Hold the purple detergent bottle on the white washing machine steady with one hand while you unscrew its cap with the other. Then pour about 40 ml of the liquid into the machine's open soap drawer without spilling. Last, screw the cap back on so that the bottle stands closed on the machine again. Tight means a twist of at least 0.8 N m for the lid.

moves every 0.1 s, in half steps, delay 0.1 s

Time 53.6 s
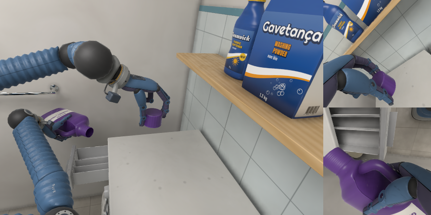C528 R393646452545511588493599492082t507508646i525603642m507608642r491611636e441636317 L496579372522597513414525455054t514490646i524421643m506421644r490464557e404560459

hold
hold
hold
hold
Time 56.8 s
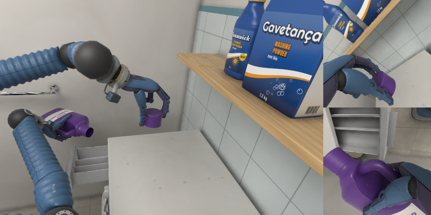C528 R393646452545511588493599492082t507508646i525603642m507608642r491611636e441636317 L496579372522597513414525455054t514490646i524421643m506421644r490464557e404560459

hold
hold
hold
hold
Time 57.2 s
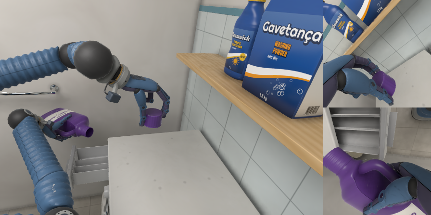C528 R393646452545511588493599492082t507508646i525603642m507608642r491611636e441636317 L496579372522597513414525455054t514490646i524421643m506421644r490464557e404560459

hold
hold
hold
hold
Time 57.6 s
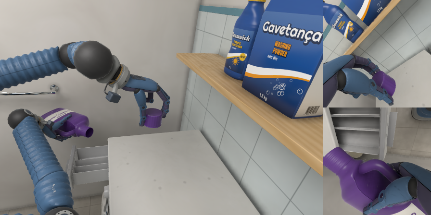C528 R393646452545511588493599492082t507508646i525603642m507608642r491611636e441636317 L496579372522597513414525455054t514490646i524421643m506421644r490464557e404560459

hold
hold
hold
hold
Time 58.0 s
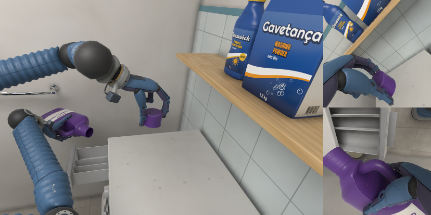C528 R393646452545511588493599492082t507508646i525603642m507608642r491611636e441636317 L496579372522597513414525455054t514490646i524421643m506421644r490464557e404560459

hold
hold
hold
hold
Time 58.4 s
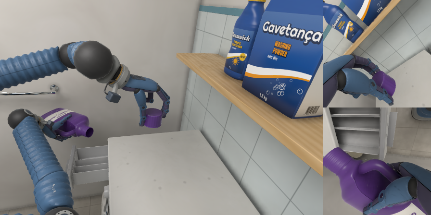C528 R393646452545511588493599492082t507508646i525603642m507608642r491611636e441636317 L496579372522597513414525455054t514490646i524421643m506421644r490464557e404560459

hold
hold
hold
hold
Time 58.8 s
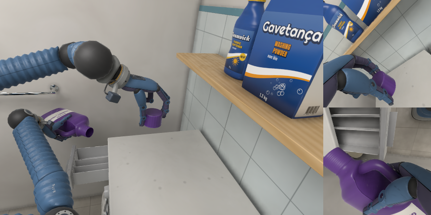C528 R393646452545511588493599492082t507508646i525603642m507608642r491611636e441636317 L496579372522597513414525455054t514490646i524421643m506421644r490464557e404560459

hold
hold
hold
hold
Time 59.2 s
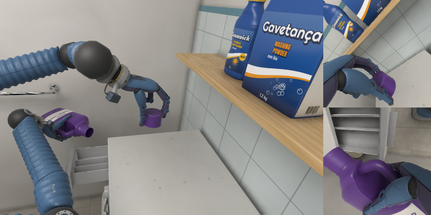C528 R393646452545511588493599492082t507508646i525603642m507608642r491611636e441636317 L496579372522597513414525455054t514490646i524421643m506421644r490464557e404560459

hold
hold
hold
hold
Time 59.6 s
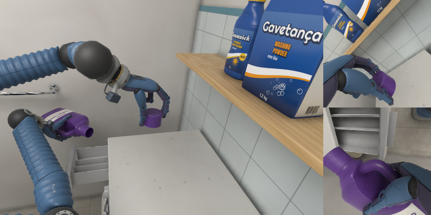C528 R393646452545511588493599492082t507508646i525603642m507608642r491611636e441636317 L496579372522597513414525455054t514490646i524421643m506421644r490464557e404560459

hold
hold
hold
hold
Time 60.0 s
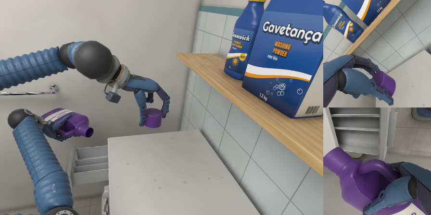C528 R393646452545511588493599492082t507508646i525603642m507608642r491611636e441636317 L496579372522597513414525455054t514490646i524421643m506421644r490464557e404560459

hold
hold
hold
hold
